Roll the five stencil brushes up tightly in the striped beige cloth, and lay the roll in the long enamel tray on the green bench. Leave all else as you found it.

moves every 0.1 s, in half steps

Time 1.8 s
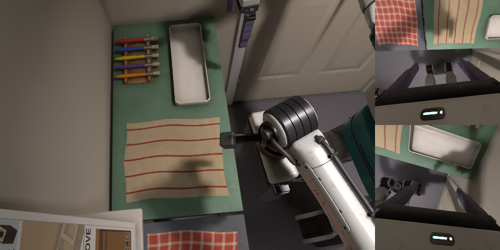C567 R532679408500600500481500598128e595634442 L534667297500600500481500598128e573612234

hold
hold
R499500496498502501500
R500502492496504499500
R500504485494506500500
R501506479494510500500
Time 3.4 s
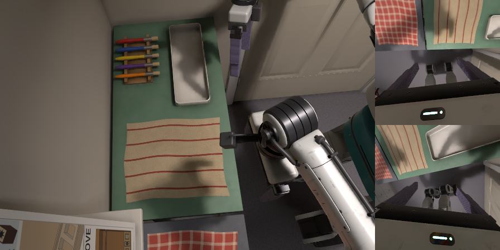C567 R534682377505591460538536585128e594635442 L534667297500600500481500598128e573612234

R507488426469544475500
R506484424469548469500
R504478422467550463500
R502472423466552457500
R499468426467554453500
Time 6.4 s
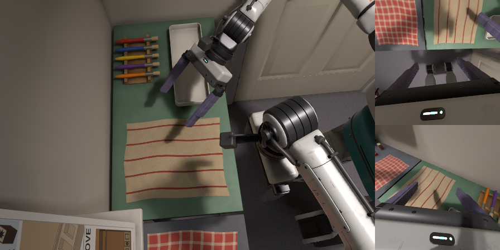C567 R486688347440566455451514586128e577636434 L534667297500600500481500598128e573612234

R527536530517520464500e480508489
R533530530518516466500e479502485
R536524527518514468500e479502485
R540518526516514469500e482504486
R546516525514512469500e482510486
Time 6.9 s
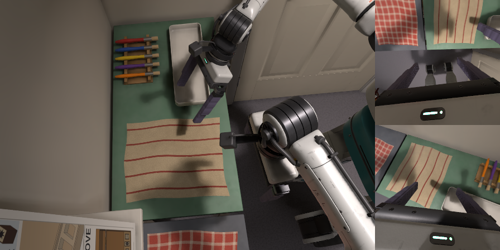C567 R496695354459588475469513594128e571637430 L534667297500600500481500598128e573612234

R548510524515510471500e485512490
R547506522516510473500e484506488
R545504521514508474500e484502486
R543500520512506476500e487508489
R543498520511504478500e489506490
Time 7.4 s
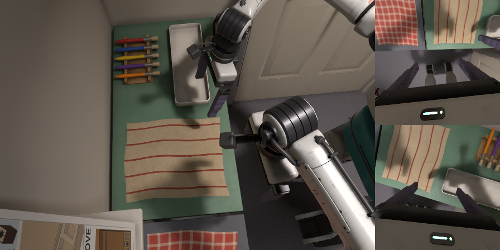C567 R507696360478597487478508597128e568640427 L534667296500600500481500598128e573612234

R540496518511504480500e489506490
R535494515512504482500e489504490
R533494514508502483500e492508494
R528494513507500486500e495506495
R524496512507500488500e495504495
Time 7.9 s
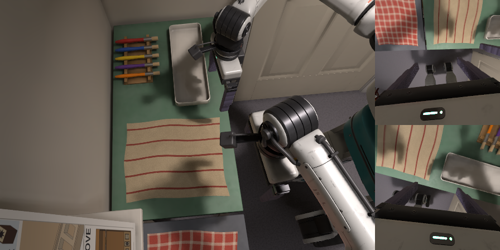C567 R517694364494600496481503598128e566641425 L534667297500600500481500598128e573612234

R519496509506502490500e495506495
R514494507504502493500
R510496506503500495500
R507498502
R502500501502500499500
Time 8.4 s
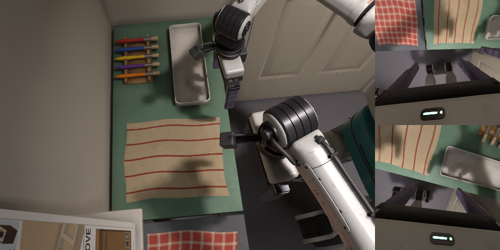C567 R521693366500600499481500598128e565642425 L534667297500600500481500598128e573612234

hold
hold
hold
B507500497
B521500493
B536500488
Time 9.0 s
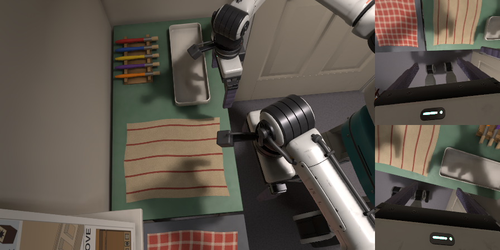C567 R518693366499600500482500598128e562642425 L531666297499600500482500598128e569612234

B548499483
B555499480
B557499480
B554499481
B547499484
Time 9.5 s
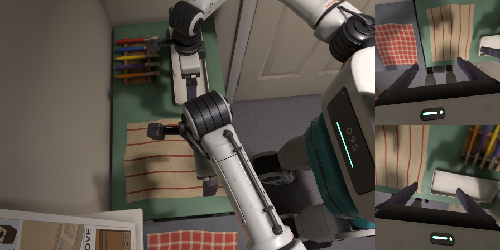C567 R493693370500600500489500599128e542642426 L501667300500600500489500599128e535612235

B535499487
B521500492
hold
hold
hold
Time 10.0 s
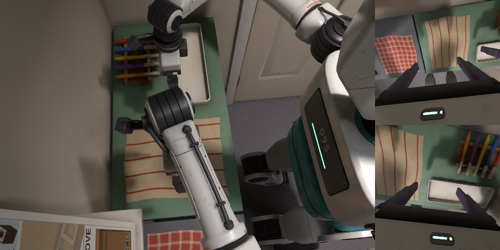C567 R485693372500600500492500600128e535642426 L490667302500600500491500600128e523612236

hold
hold
hold
hold
R481504512500500500484 L508508493500508500486
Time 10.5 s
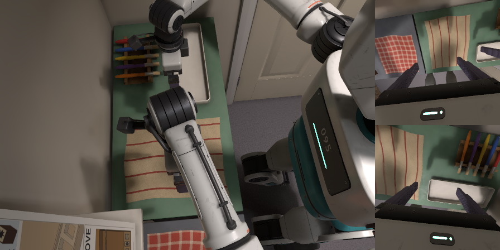C567 R485693373500600500492500600128e535642426 L491667302500600500492500600128e523612236

R458508525500500500460 L517518483500518500460
R436512535500500500460 L524528474500528500500
R422512543500500500460 L530532467500534500460
R415514548 L534536466500538500460
R414516548501500502460 L533536464499538498460
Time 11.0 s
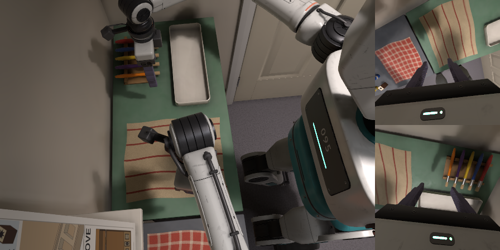C567 R466697383501600499492501600079e530643422 L498675294499600500522500598056e523616225

R415524548501500502460 L533536464499538498469
R425534544501500502460 L532534466500536500477
R449542530501500504477 L527528475500528500500
R473542515 L517518483499518498500e505508481
R490526506 L509508490499510498500e505498490
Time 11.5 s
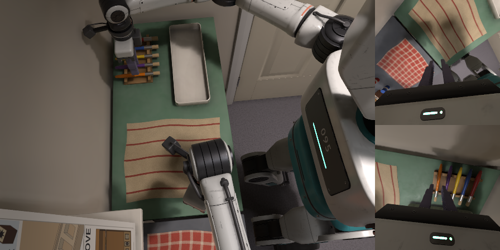C567 R452706391500600499492501600026e523646414 L505682287500600500546500589023e525622215

hold
hold
hold
hold
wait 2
R500520500
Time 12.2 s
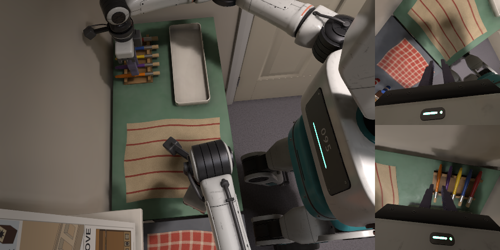C567 R452706392500600500492500600026e523646415 L505682287500600500546500589023e525621215

R501540502502502499500
R501546504501502497500
R501540502e499510498
R500524500e500504500
Re500502500
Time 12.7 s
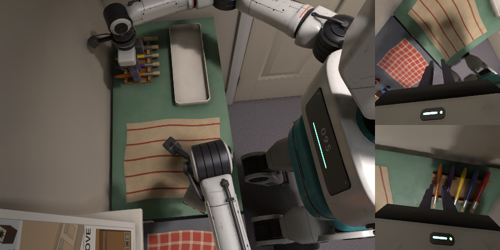C567 R452716392501600500493500600026e523649414 L505682287500600500546500589023e525621215

hold
R500500500500500500482
hold
hold
hold
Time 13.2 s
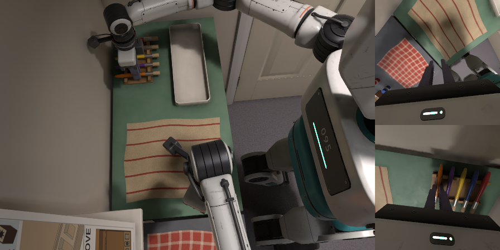C567 R452716392501600500493500600011e523649414 L505682287500600500546500589023e525621215

hold
hold
R500500500500500500497
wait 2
R500480500500498500500 L501502497500504500500
R501460497500494500500 L503504497500508500500
R505450485500482500500 L506506493500514500500
R511452472500470500500 L508508493500520500500
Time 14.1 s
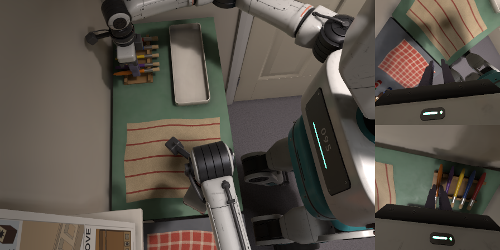C567 R452711391501600500489500599010e523647414 L506683286500600500550500587023e526622214

R518470457500464500500 L507510491500522500500
R523490444500462500500 L509512490500524500500
R526504439500462500500e497500497 L509512490500524500500
R525506437500462500500e496498495 L509510490500524500500
R523506438500464500500e492500490 L509510490500524500500
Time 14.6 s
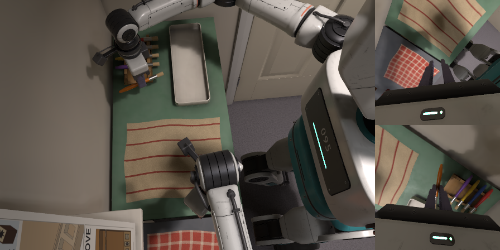C567 R458706376500600501453499588010e523646414 L508686283500600500569500572023e526625211

R525506437499464498500e491500488 L510510492500524500500
R525506437497464499500 L510510492500524500500
R523506438498464501500 L509510490500524500500
R524506439500462500500 L509510490500524500500
R526506439499462498500 L511512489500524500500
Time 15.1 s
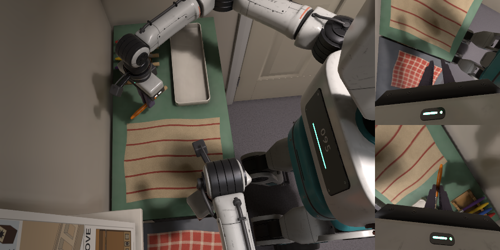C567 R465708359499600501426499567010e520646410 L511689281500600500584500554023e527628208

R526506439499464498500 L509512490500524500500
R525506437500464500500 L509510490500524500500
R523506438500464500500 L509510490500524500500
R523506438498464501500 L509512490500524500500e505500492
R526506439498464501500 L509512490500524500500e506500489
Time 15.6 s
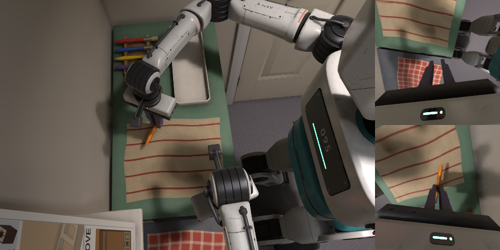C567 R471709342500600500407500537010e515648403 L513692278500600500594500534023e529630205

R526506439500464500500 L509510490500524500500
R524508439499464498500 L511510489500524500500
R523508438499464498500 L509510490498522501500
R520518441500466500500 L508510493498522501500
R514530447500470500500 L508508493500520500500
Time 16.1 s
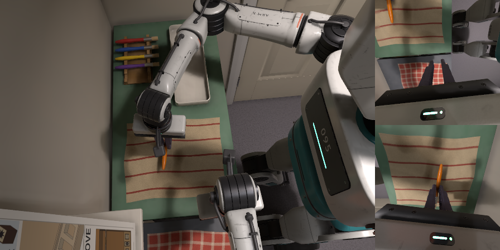C567 R477711327500600500400500507010e511650393 L516695276499600500599501514023e530632202

R504538466498482501500 L506506493500514500500
R496538484e498514490 L503504497500508500500
R495526498e498502494 L501502497500504500500
R497510499e499500498
hold
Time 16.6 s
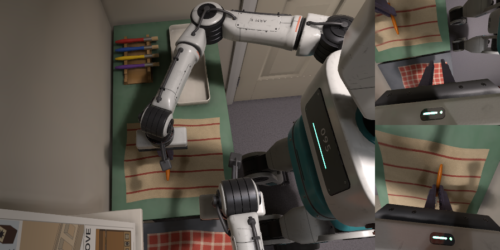C567 R478720321500600500400500496010e510652389 L517696275499600500600501504023e531633201

hold
R500498500500500500506
hold
R500500500
hold
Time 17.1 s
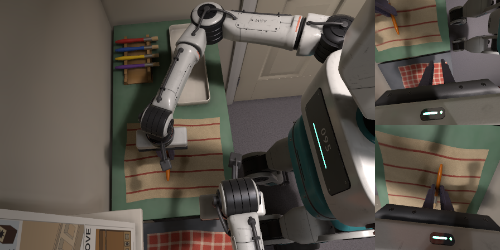C567 R478720321500600500400500496016e510652389 L517696275499600500600501504023e531633201

R500498500
R500482500500502500500
R499464503500508500500
R496452512500518500500
R492452524500528500503
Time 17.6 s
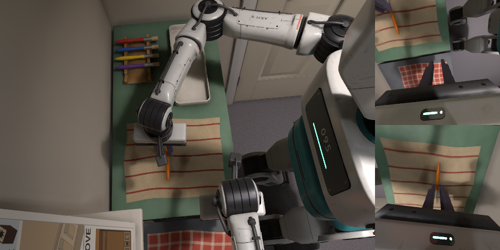C567 R477712322499600499400499506016e510649390 L517696275499600500600501504023e531633201

R487468544500534500500
R481486561502536499500
R477496569502536499500
R477496569500536500500
R477498569500536500500
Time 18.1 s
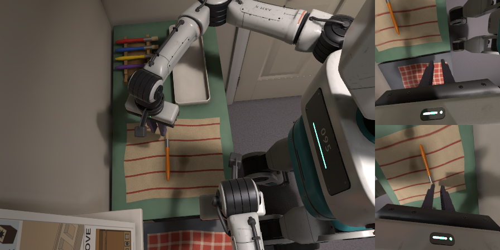C567 R472708339499600500408500539019e514648400 L517696275499600500600501504023e531633201

R477498569500536500500e518490536
R477498569500536500500
R477496569500536500503
R477498569500534500500
R477498569500534500500
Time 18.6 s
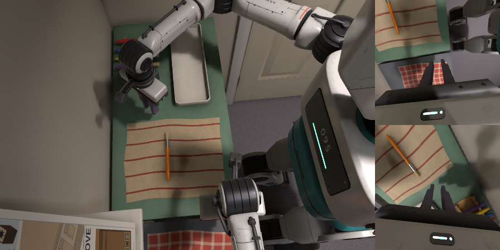C567 R466708356500600500424500565023e519647409 L517696275499600500600501504023e531633201

R477496569502536499500
R479496568502536499500
R477496567500536500500
R477498569500536500500
R477498569501536502503
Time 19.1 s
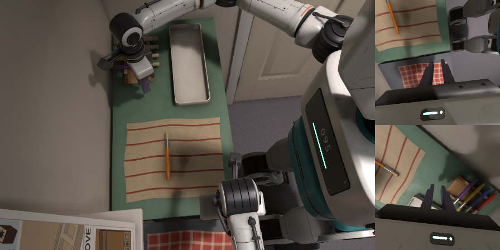C567 R460707375500600500450501587022e523647415 L517696275499600500600501504023e531633201

R477496569501536502500e512492515
R477496569500536500500e508488510
R477496569502536499500
R478500566502534499500
R479500562501532502500
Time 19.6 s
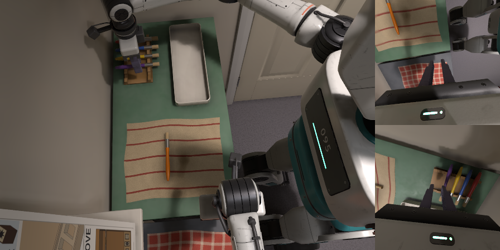C567 R453706395500600500485500599025e525645417 L517696275499600500600501504023e531633201

R485510549501522502500
R489518532500512500500
R495514515
hold
R501500502503500501500
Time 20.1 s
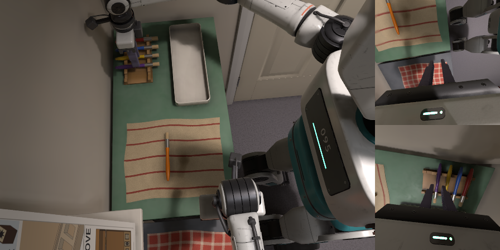C567 R452708401500600500493500600025e525646417 L517696275499600500600501504023e531633201

hold
hold
R499516498
R497530499
R497536499
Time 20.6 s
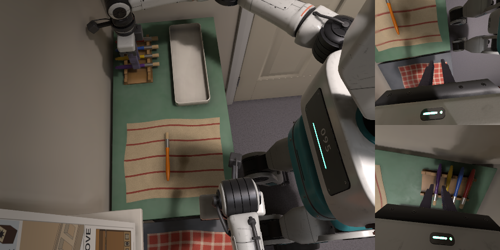C567 R451713401500600500493500600025e525647416 L517696275499600500600501504023e531633201

R500532500
R500518500498500501500
hold
R500500500
R500500500500500500483
hold
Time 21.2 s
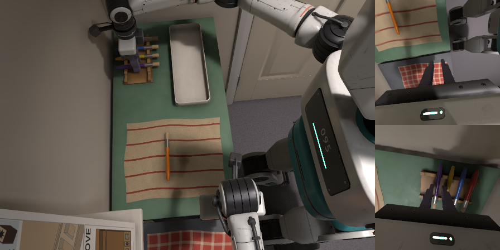C567 R451716401500600500493500600025e525649416 L517696275499600500600501504023e531633201

R500500500
hold
hold
hold
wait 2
R500480500500496500500
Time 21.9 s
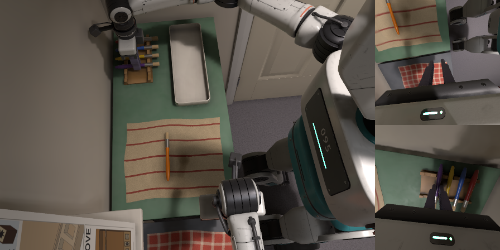C567 R451716401500600500493500600011e525649416 L517696275499600500600501504023e531633201

R501460497503490501500
R506448483507480506500
R514452465508470510500
R521472449508466510500e515486518
R526494439508464510500e515490516
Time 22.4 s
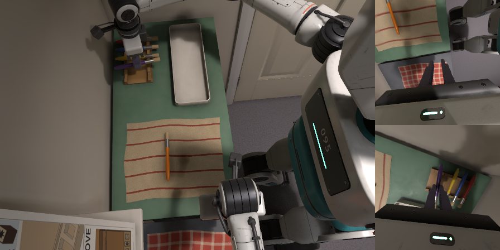C567 R453706396494600504476495597011e528645420 L517696275499600500600501504023e531633201

R528506433510464509500e510500509
R527506432510464509500
R527506432507464508500
R527506432507464508500
R527506432508464510500
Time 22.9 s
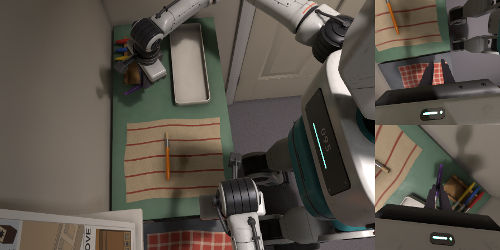C567 R461707376482598509443482580011e529646421 L517696275500600500600500504023e531633201

R527504432508464510500
R527504432508466510500
R527504432508466510500
R527506432508464510500e481494479
R527506432507464508500e481494477
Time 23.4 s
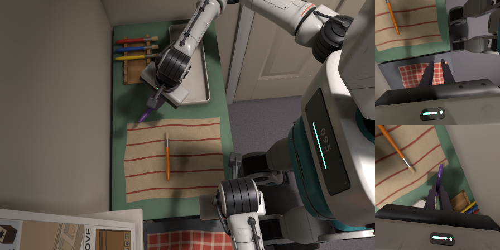C567 R469708357469595509423469555011e525646417 L517696275499600500600501504023e531633201

R527504432508464510500
R528502429508464510500
R528506429510464509500
R528504429510464509500
R529504431508464510500
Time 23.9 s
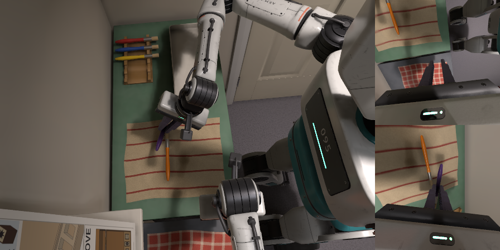C567 R477709338458590505412458523011e519647408 L517696275500600500600500504023e531633201

R529506431508466510500
R525516432507468508500
R519526437507470508500
R508538458504482505500e486514469
R497542482
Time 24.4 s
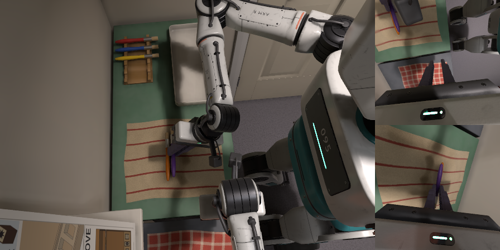C567 R482714322451587499413451497011e513650397 L517696275499600500600501504023e531633201

R494528496
hold
hold
hold
R500500500500500500506
hold
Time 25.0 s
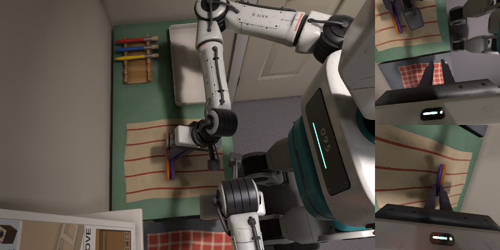C567 R481718321450587498413450497011e513652397 L517696275499600500600501504023e531633201

hold
hold
R506494500
R513478501499502498500
R511460511497512497500
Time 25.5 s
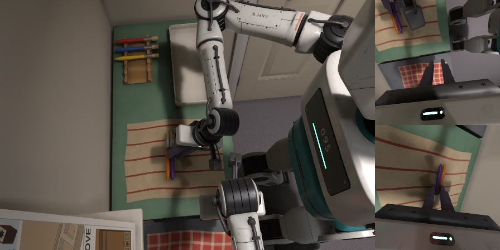C567 R483716321451587498413451497017e513651397 L517696275499600500600501504023e531633201

R502452527493524494500
R490462547492532490500
R478482564492534490500
R470494574492534490503
R470498578492536490500
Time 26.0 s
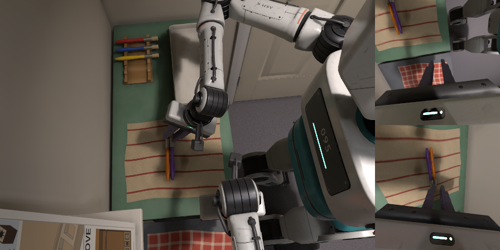C567 R479708334458591505413458525017e517648406 L517696275499600500600501504023e531633201

R472498577492536490500e530494544
R471498575492534490500e528490539
R471500575492534490500
R471500575492536490500
R471496575490536491500
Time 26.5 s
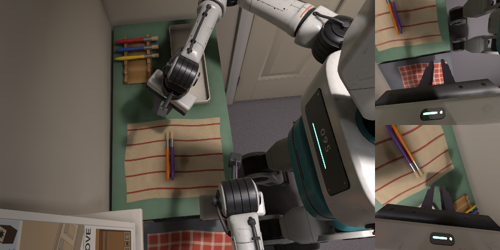C567 R471708355470595509423470556020e525647417 L517696275499600500600501504023e531633201

R471496575490534491500
R471498575492534490503
R472498573492536490500
R472498573492536490500
R471498575492534490500
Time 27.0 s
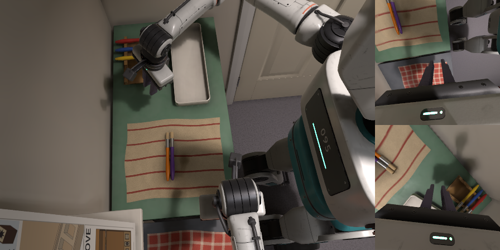C567 R464707375482598508444483581023e530647422 L517696275499600500600501504023e531633201

R471498575492534490500e504490505
R472498573492534490500
R472496571493534492500
R472498571493534492503
R472498571492534490500
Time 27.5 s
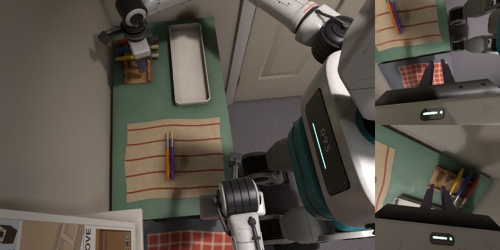C567 R456706396493600504471494596023e530646422 L517696275499600500600501504023e531633201

R472498571492534490500
R474504561495528493500
R483514545499518496500
R490516525
R495510510500502500500
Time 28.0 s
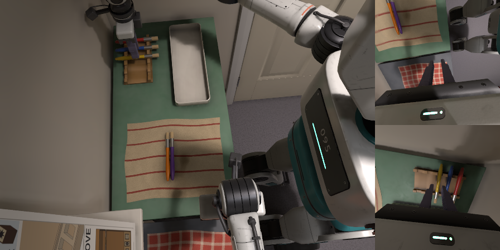C567 R451708409500600500492500600026e525646417 L517696275499600500600501504023e531633201

hold
hold
hold
hold
R500514500503502501500
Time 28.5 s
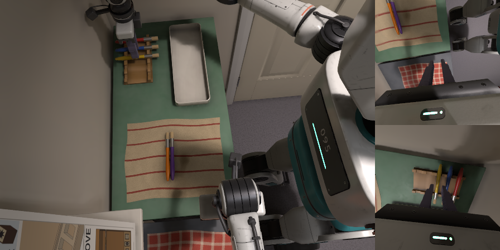C567 R450709410500600500492500600026e525646417 L517696275499600500600501504023e531633201

R500528500
R500534500
R500530500500502500500
R500518500
hold
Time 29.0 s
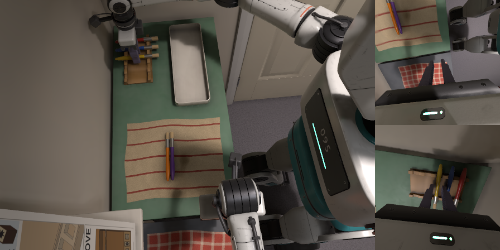C567 R450716410500600501494499600026e525649417 L517696275499600500600501504023e531633201

R500500500
R500500500500500500483
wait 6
R500500500500500500497
hold
hold
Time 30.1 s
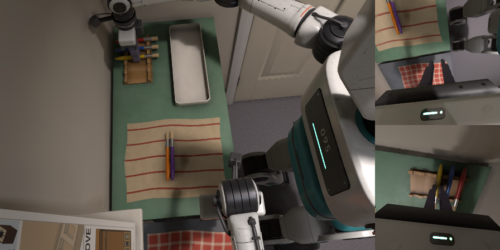C567 R450716410500600501494499600011e525649417 L517696275499600500600501504023e531633201

R500478500501496502500
R500456496503490503500
R508448477504480505500e512476515
R516454459507470508500e522476524
R525474443510466509500
